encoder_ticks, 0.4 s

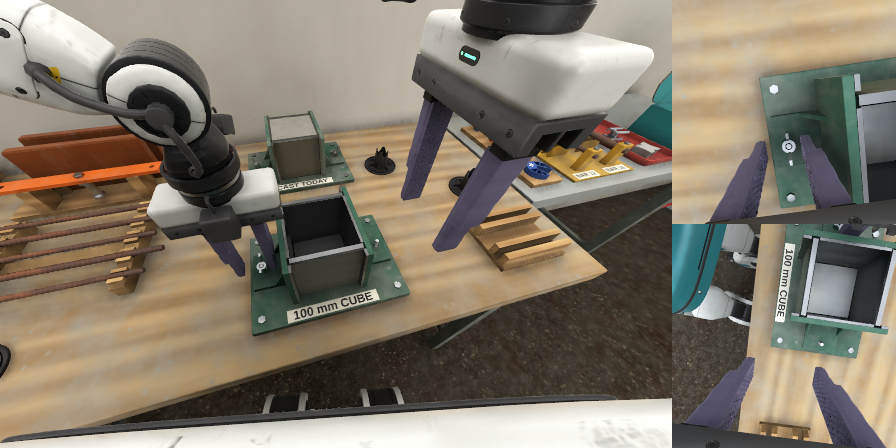R joints 146 34 -112 115 -44 85 -31, 320 -120 984, 0 0 -100, 98 20 0, 70. L joints 140 27 -129 123 -56 60 83, 345 118 848, 0 0 -100, 20 -98 0, 40. Torso joints 211. Base. Head -3 50. Camera 147 -4 1176, 64 -3 -77, -5 -100 0
3713,2433,779,3360,1553,3013,1692,70,3637,2351,579,3449,1413,2735,2996,40,211,0,0,2048,2013,2616

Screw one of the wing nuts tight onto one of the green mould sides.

3712,2431,779,3360,1552,3011,1693,70,3654,2419,583,3519,1384,2754,3020,40,212,0,0,2048,2013,2616
